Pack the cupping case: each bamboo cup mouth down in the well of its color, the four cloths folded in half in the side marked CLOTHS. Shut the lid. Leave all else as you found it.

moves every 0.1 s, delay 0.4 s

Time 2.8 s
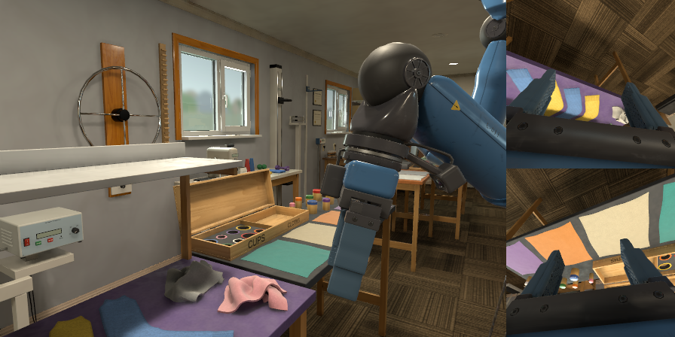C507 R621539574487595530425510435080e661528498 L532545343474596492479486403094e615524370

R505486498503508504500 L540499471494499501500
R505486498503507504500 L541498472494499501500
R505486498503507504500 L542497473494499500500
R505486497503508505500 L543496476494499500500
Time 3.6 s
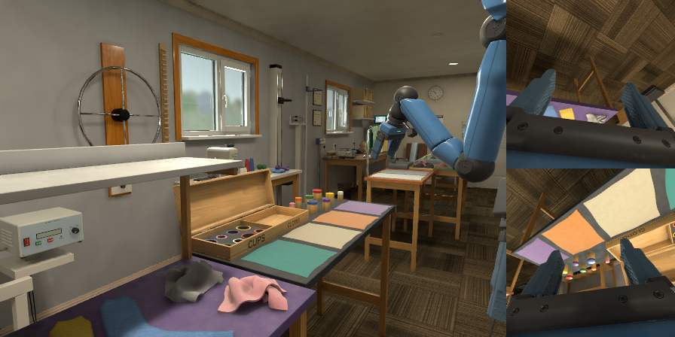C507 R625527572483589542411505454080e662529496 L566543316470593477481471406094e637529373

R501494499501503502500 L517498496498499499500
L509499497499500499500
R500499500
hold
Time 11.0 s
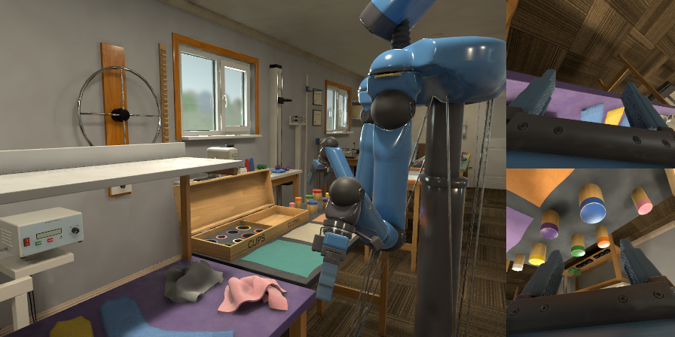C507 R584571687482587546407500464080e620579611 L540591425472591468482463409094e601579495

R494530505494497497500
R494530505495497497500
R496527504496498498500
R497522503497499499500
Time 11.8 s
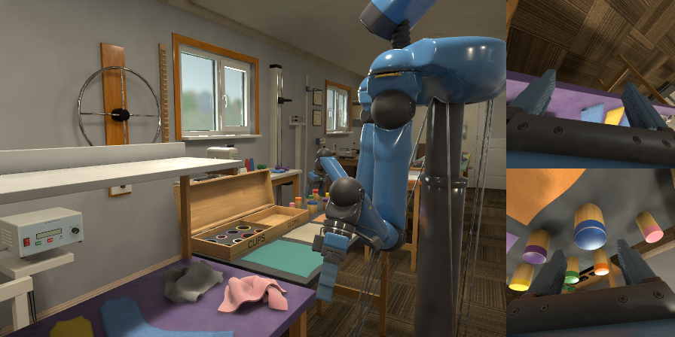C507 R580590690484593534410500457072e621579610 L540591425472591468482463409094e601579495

R499513502
R500510501
R500505500
hold
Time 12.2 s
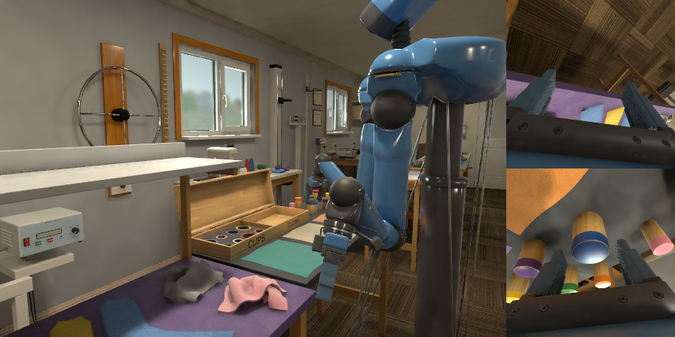C507 R580597691485594532410500457072e621579609 L540591425472591468482463409094e601579495

R500500500500500499500
hold
hold
R500499500500500500496
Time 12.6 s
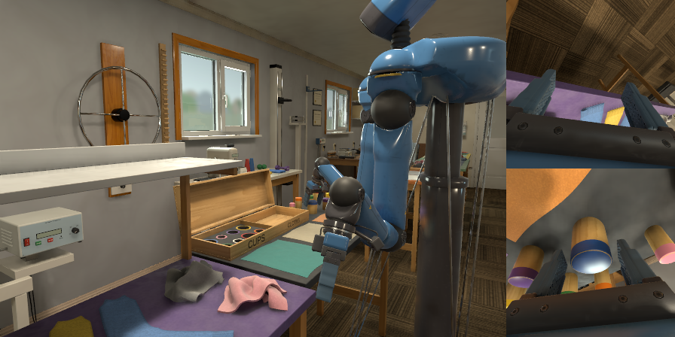C507 R579601691485594531410499457072e622579608 L540591425472591468482463409094e601579495

hold
hold
R500500500500500500496
hold
R500500500500500500496
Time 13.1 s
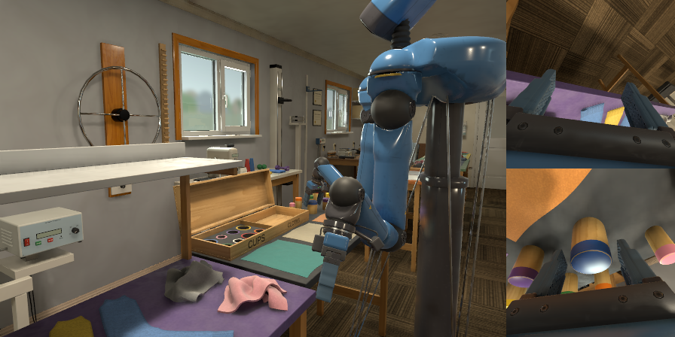C507 R579601691486594531410500457072e622579609 L540591425472591468482463409094e601579495

hold
R500500500500500500496
hold
R500500500500500500496
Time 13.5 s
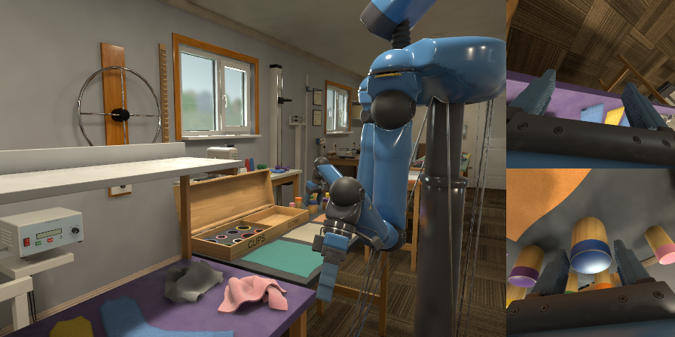C507 R579601691486594531410500457060e622579609 L540591425472591468482463409094e601579495

hold
R501500500500500500496
hold
hold
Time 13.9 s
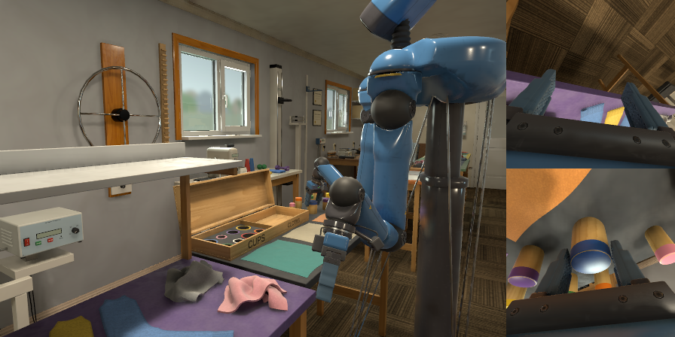C507 R579601691486594531410500457056e622579609 L540591425472591468482463409094e601579495

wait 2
R500495500
R500490500
R500484500501500501500
R499480500
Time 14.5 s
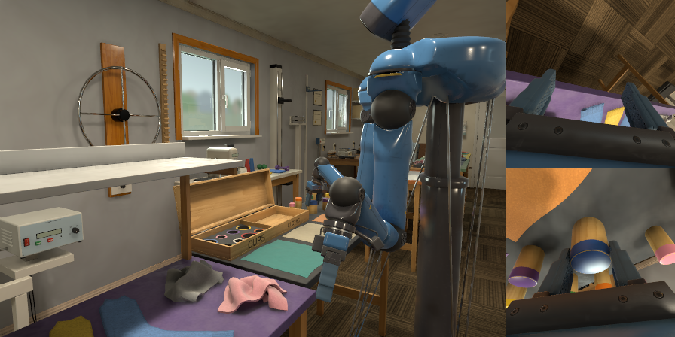C507 R579601691486594531410500457051e622579608 L540591425472591468482463409094e601579495

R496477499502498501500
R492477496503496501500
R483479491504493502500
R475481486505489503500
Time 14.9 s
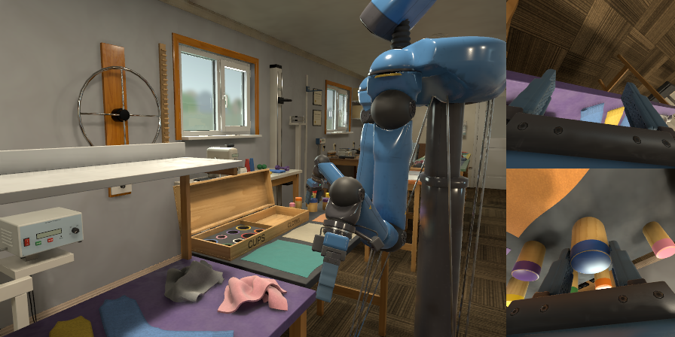C507 R580597691485594532410500457051e621579610 L540591425472591468482463409094e601579495

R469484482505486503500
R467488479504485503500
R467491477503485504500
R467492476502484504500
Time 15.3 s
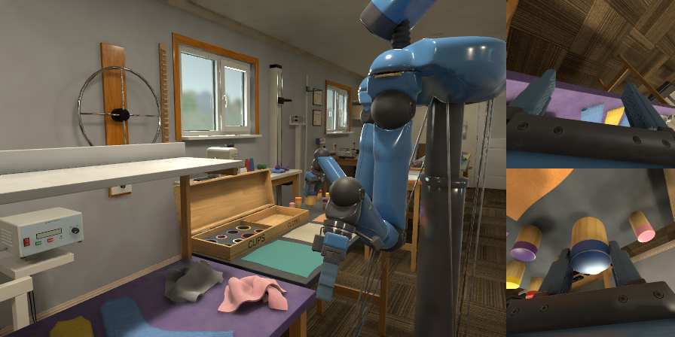C507 R574586688480591535413500450052e619578611 L540591425472591468482463409094e601579495

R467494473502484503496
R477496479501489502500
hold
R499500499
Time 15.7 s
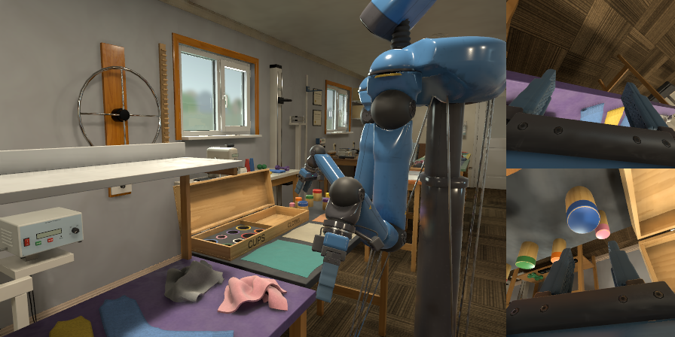C507 R561582680469588535425500434048e618579610 L540591425472591468482463409094e601579495

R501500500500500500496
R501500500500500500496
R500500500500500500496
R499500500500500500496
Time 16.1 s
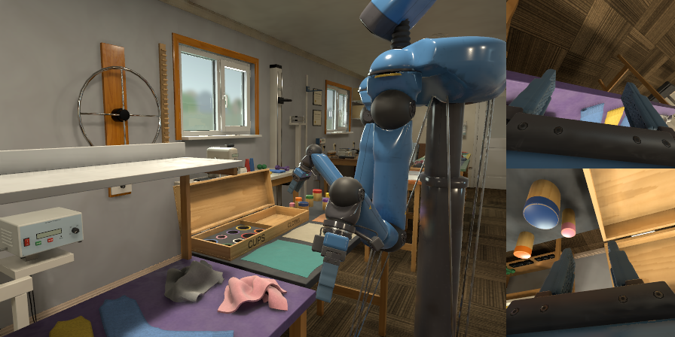C507 R552580672462587531436500423046e618579609 L540591425472591468482463409094e601579495

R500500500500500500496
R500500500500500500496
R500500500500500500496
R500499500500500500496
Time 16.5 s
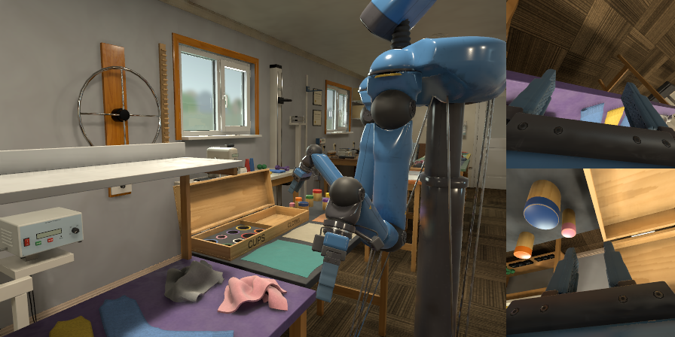C507 R552580672462587531436500423038e618579609 L540591425472591468482463409094e601579495

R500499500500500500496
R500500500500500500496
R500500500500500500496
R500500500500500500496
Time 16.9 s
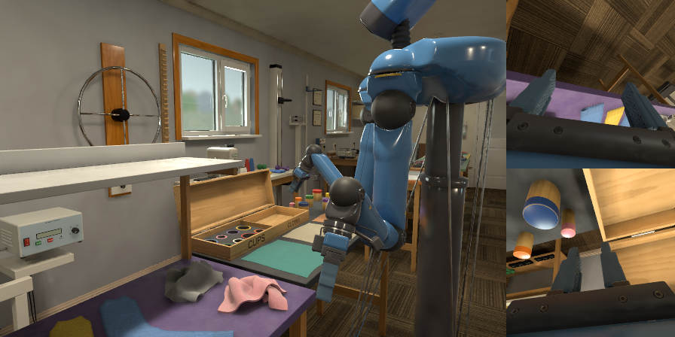C507 R552580672462587531436500423030e618579609 L540591425472591468482463409094e601579495

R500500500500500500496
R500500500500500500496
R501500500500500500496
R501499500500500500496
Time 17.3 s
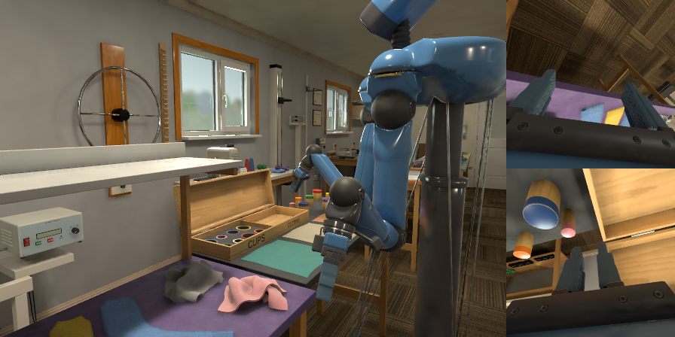C507 R552580672462587531436500423020e618579609 L540591425472591468482463409094e601579495

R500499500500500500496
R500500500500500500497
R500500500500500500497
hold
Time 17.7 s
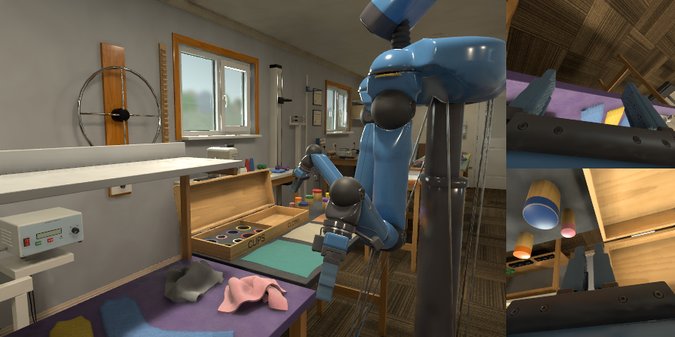C507 R552580672462587531436500423012e618579609 L540591425472591468482463409094e601579495

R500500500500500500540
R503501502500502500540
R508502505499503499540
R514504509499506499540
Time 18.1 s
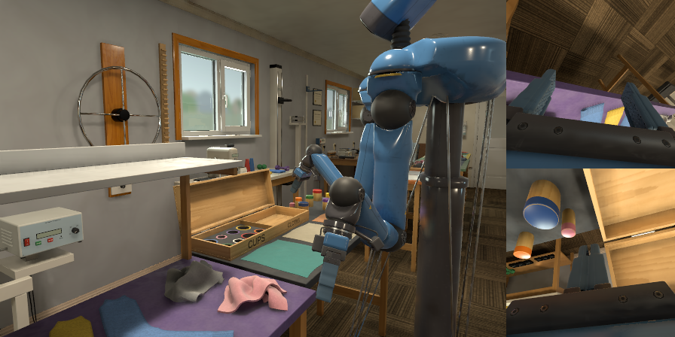C507 R552580672462587531436500423003e618579609 L540591425472591468482463409094e601579495

R518507513498509498540
R520510514498509497538
R520512514498509497500
R518516512497508497500
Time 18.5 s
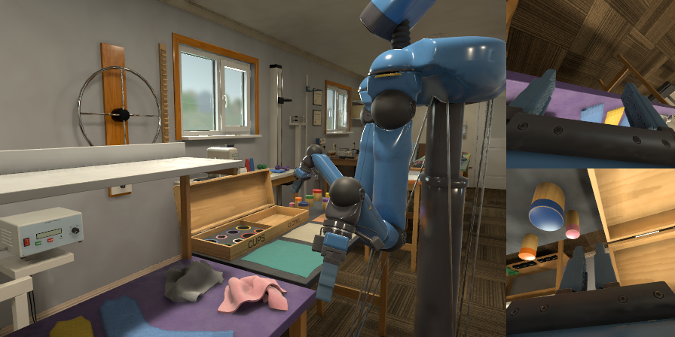C507 R554580674463587532434500425023e618579609 L540591425472591468482463409094e601579495

R514518510497507497500
R509518507497505497500
R505517503497503498500
R502516502498501498500
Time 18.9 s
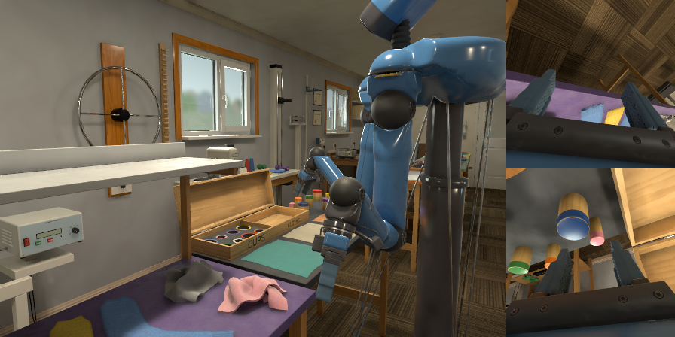C507 R563585680471590533424500435063e619579608 L540591425472591468482463409094e601579495

R501515501498501498500
R500515500498501499500
R500515500498500499500
R500514501498500499500
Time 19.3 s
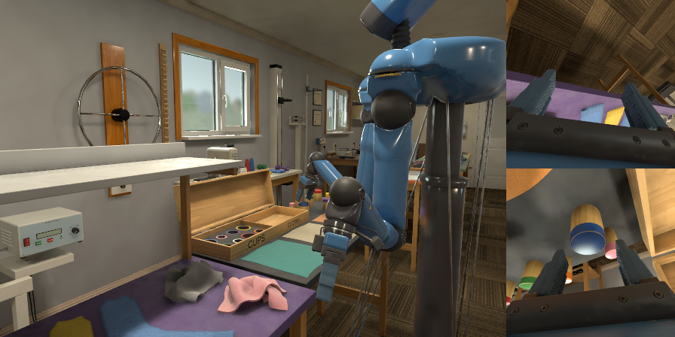C507 R566594682477592531420500440068e620579608 L540591425472591468482463409094e601579495

R500511501499500499500
R500506500
R500502500
hold
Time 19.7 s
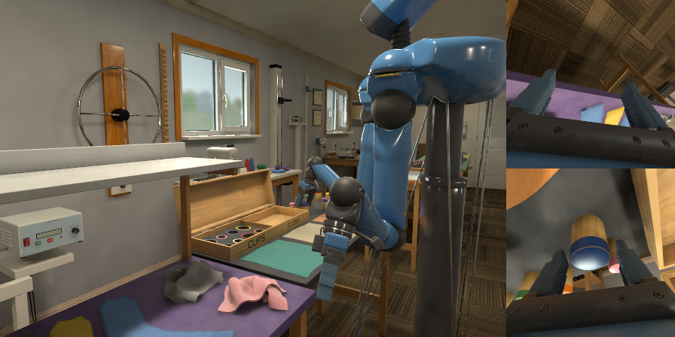C507 R566600682479594528420500440068e621579607 L540591425472591468482463409094e601579495

hold
R500499500500500500492
hold
hold
R500500500500500500492
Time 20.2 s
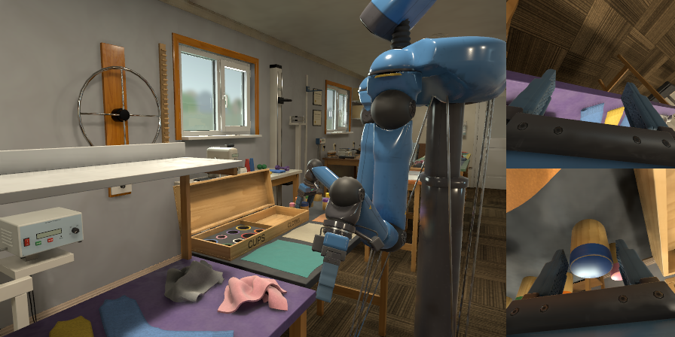C507 R566603683479594528420500440068e621579607 L540591425472591468482463409094e601579495

hold
R500500500500500500492
hold
hold
hold
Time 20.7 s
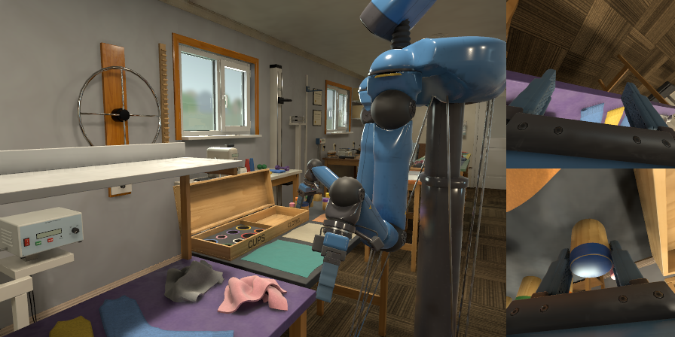C507 R566603683479594528420500440053e621579607 L540591425472591468482463409094e601579495

R500500500500500500492
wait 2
R500496500
R500492500
R500485500
R500480500
R500477500501500501500
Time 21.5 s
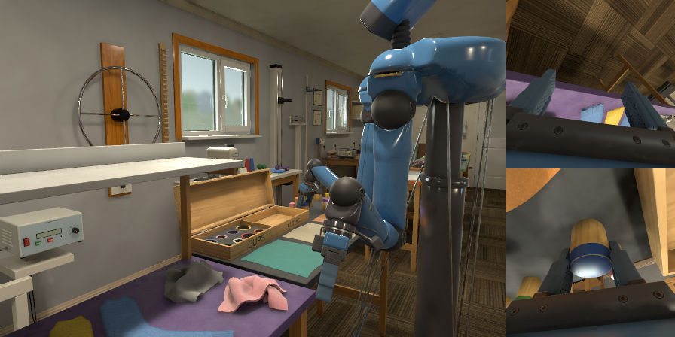C507 R566602683479594528420500440051e621579607 L540591425472591468482463409094e601579495

R499477500502500502500
R496478499503498502500
R494479499504497502500
R495484499503497502500
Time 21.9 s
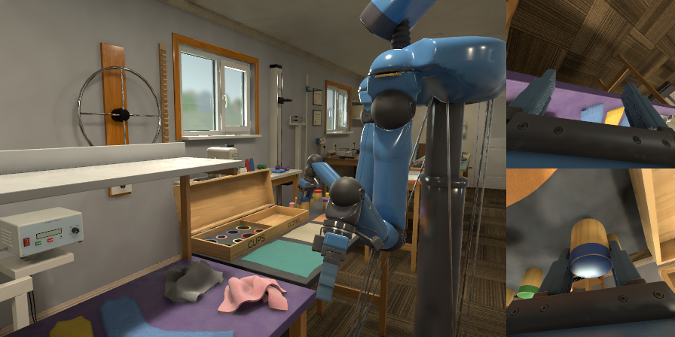C507 R566594683479594528420500440051e619579610 L540591425472591468482463409094e601579495

R496490499502497502500
R498495499
hold
hold
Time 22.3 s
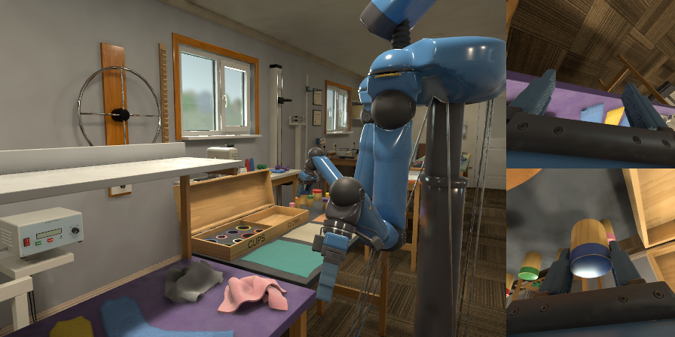C507 R564585682475591532422500438051e618578611 L540591425472591468482463409094e601579495

hold
R497499497501498501500
R493498493501496501500
R487497486502494502500
R481496480502491502500
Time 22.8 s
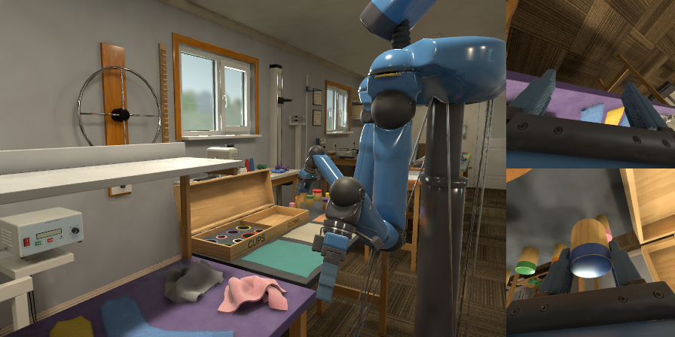C507 R564584682474591532423500437051e618578611 L540591425472591468482463409094e601579495

R475496474502488503500
R471496469502486503500
R470497466502486502500
R471498465501487501500
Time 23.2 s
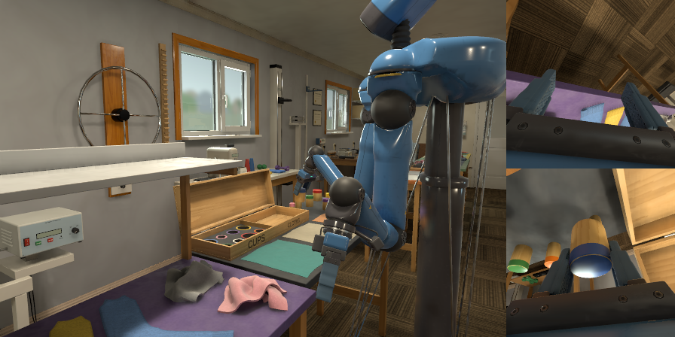C507 R560584679470590533426500433051e618579610 L540591425472591468482463409094e601579495

R472499464500487501500
R473499463499488501500
R473499463499489500500
R473500463499489499500
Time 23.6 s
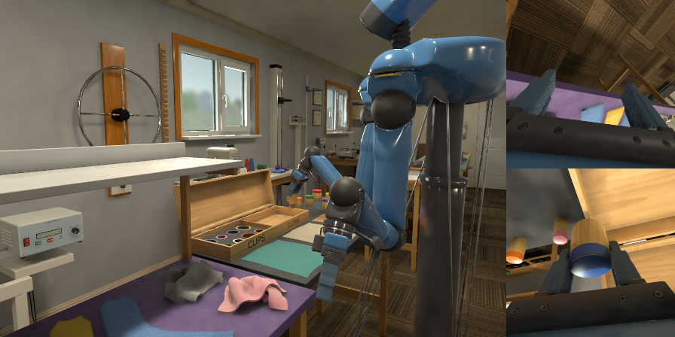C507 R548582666462588529441501420051e619579607 L540591425472591468482463409094e601579495

R474500463499489499500
R474500463499489499500
R474500463499490499500
R474500463499491499500
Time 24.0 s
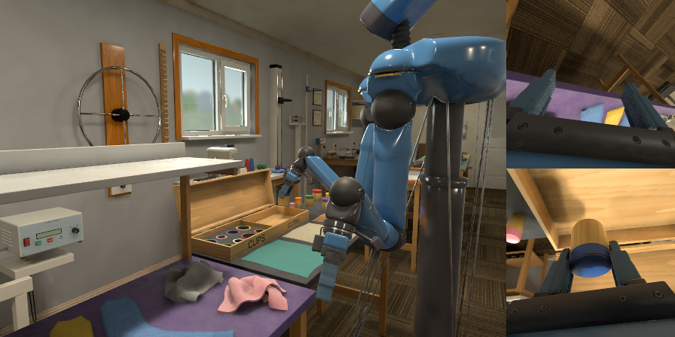C507 R536582650457588522456500410051e617579605 L540591425472591468482463409094e601579495

R474500464500491499500
R473499464500492499500
R473499464499492499500
R473500464499493499500
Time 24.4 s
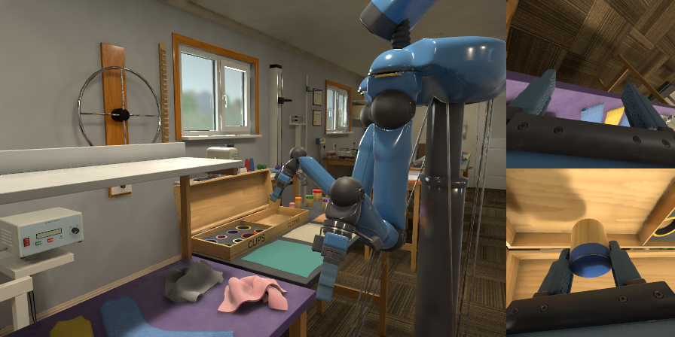C507 R523582631456589513472500404051e610578605 L540591425472591468482463409094e601579495

R473500464499493499500
R473500465500493499500
R474499465500494499500
R474499465499494499500
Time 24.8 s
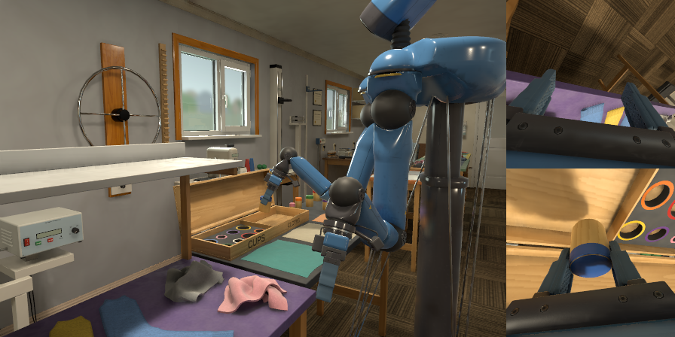C507 R513582617456589508483501401051e603576603 L540591425472591468482463409094e601579495

R473500465499494499500
R472500465500494499500
R473499465500495499500
R473499465500495499500
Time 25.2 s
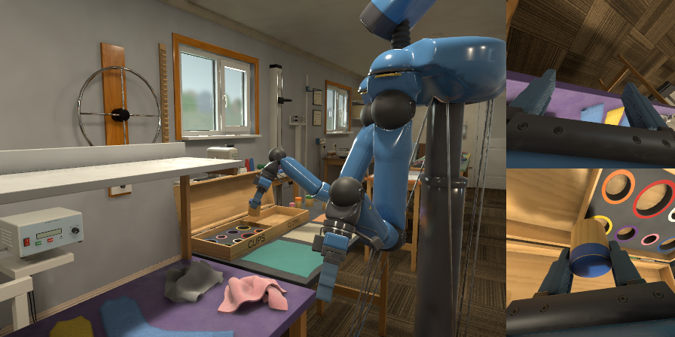C507 R501582602457590504493501400051e593573600 L540591425472591468482463409094e601579495

R472500466500494499500
R472500466499494498500
R472500467499494498500
R471500468500494499500
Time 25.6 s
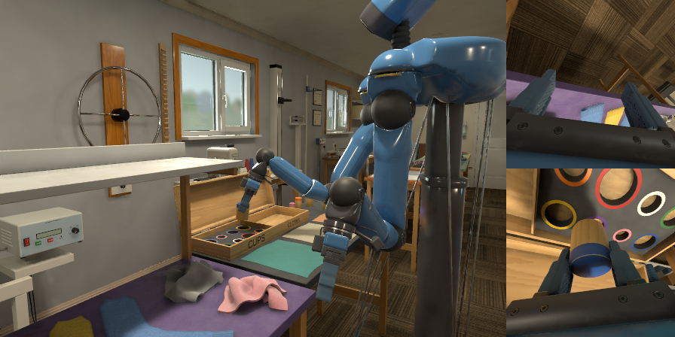C507 R489582586459591500501501400051e582568594 L540591425472591468482463409094e601579495

R472500470500494499500
R475500473500494499500
R478503479500494499500
R481508485500495499500
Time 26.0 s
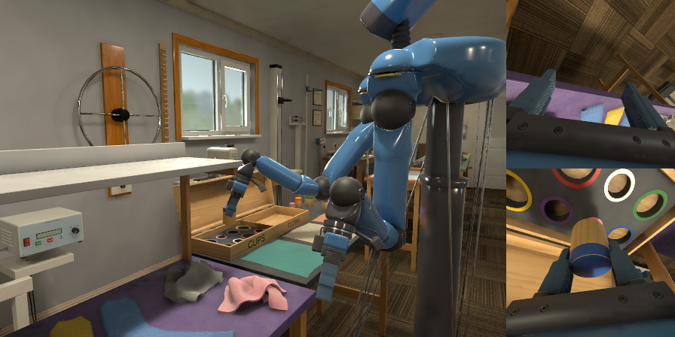C507 R476583571462593496510500400051e571560588 L540591425472591468482463409094e601579495

R484512489500496499500
R489515493
R494515497500499500500
R498514500
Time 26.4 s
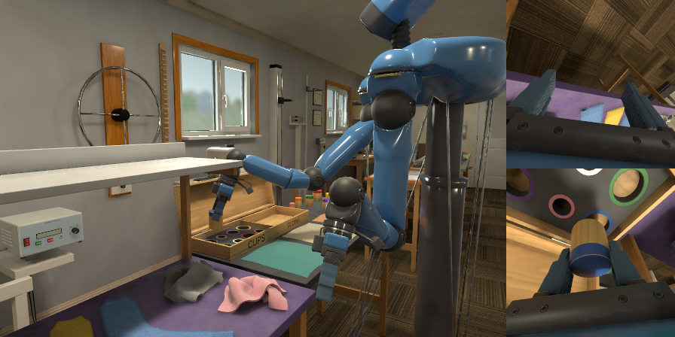C507 R465584559465593494519501402051e561549583 L540591425472591468482463409094e601579495

R500511501
R501509501
R500505501
hold
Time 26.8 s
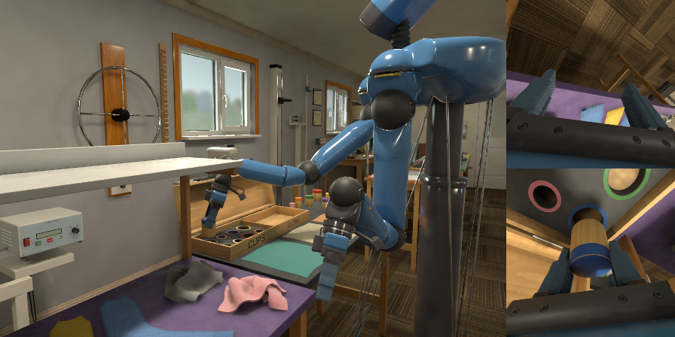C507 R460590555466594493523500403051e556544581 L540591425472591468482463409094e601579495

hold
hold
hold
R501500499
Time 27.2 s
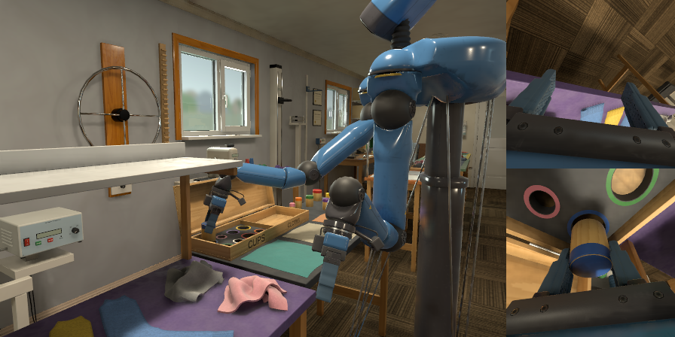C507 R460594556466594492523500403051e557544581 L540591425472591468482463409094e601579495

R501501499
R501503499
R501504500
R501505500
R500505500
R500506500
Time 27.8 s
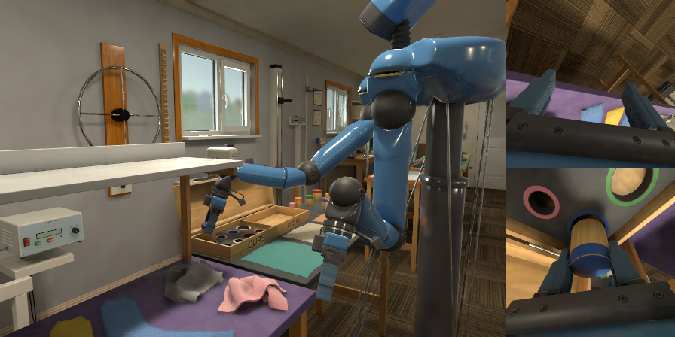C507 R460594555466594492523500403051e557544581 L540591425472591468482463409094e601579495

R500506500
R501507500
R500506500
R500505500
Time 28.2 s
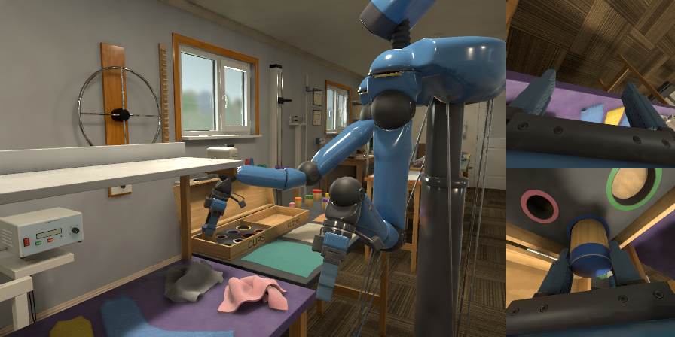C507 R460596555466594493523500403051e557545581 L540591425472591468482463409094e601579495

R500503500
hold
hold
hold
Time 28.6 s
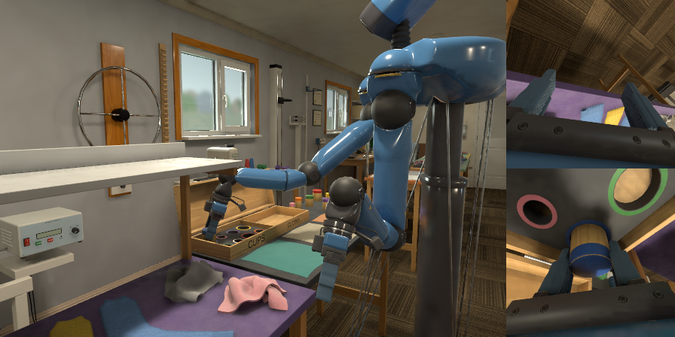C507 R460599555466594493523500403051e557545581 L540591425472591468482463409094e601579495

R500499500500500500510
R500499500500500500508
hold
hold
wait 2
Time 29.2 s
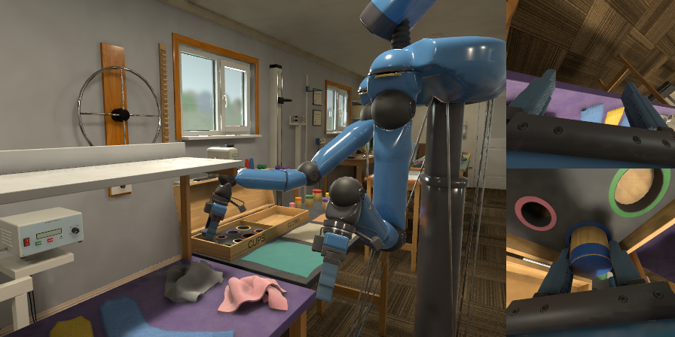C507 R460600555466594493523500403051e557545581 L540591425472591468482463409094e601579495

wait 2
R501496500
R501490500
R501484501
R501480501500500501500
R504479502500500502500
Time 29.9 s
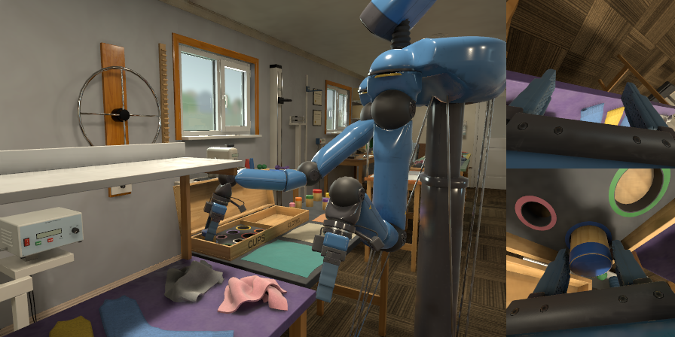C507 R460600555466594493523500403059e557545581 L540591425472591468482463409094e601579495

R508480504499501502500
R517483511499503502500
R526487520499506502500
R532492528499507502500
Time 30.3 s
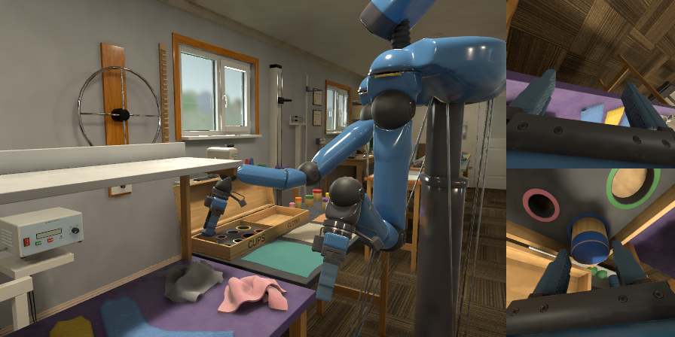C507 R460594555465594492523500403059e558545581 L540591425472591468482463409094e601579495

R533495533500507502500
R532498536500508502500
R531500538500508501500
R530501540500507500500
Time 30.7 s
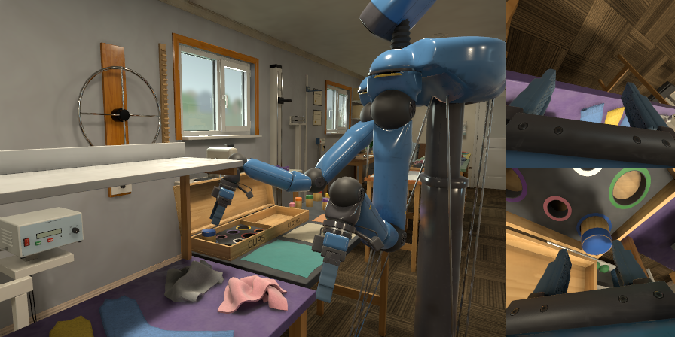C507 R468586560462592493518500402059e565554584 L540591425472591468482463409094e601579495

R530500540500506500500
R530500540500506500500
R529501540501506500500
R528501541501506500500
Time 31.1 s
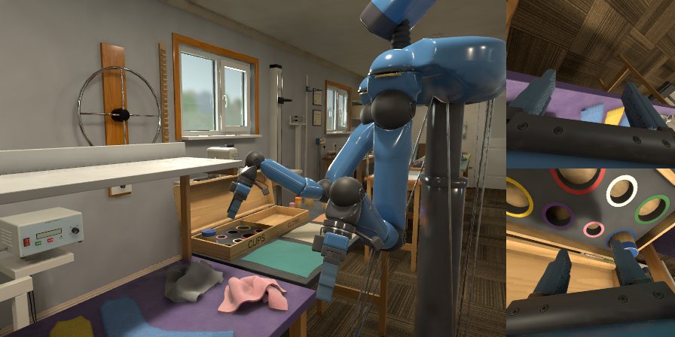C507 R483585578458591497506500400059e580567593 L540591425472591468482463409094e601579495

R528501541500507500500
R529500540500507500500
R528500540501507501500
R528500541501507501500
